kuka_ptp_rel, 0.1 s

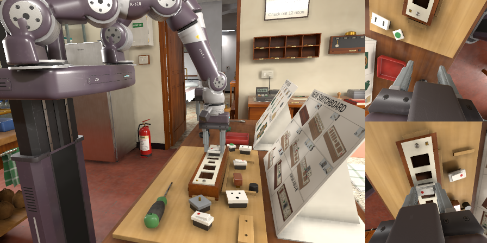R joints -34 76 -5 81 0 27 -55, 452 80 82, 0 0 -100, 100 -1 0, 43. L joints 14 28 48 89 -1 15 -95, 394 275 142, 0 0 -100, -99 -15 0, 59. Torso joints 869. Base. Camera 551 -662 363, -26 93 -24, 96 26 -3

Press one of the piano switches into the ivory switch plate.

R: GRIP(32.7)
L: PTP_REL {A1 0.02, A2 -0.01, A3 0.00, A4 0.00, A5 0.03, A6 -0.01, A7 -0.05}
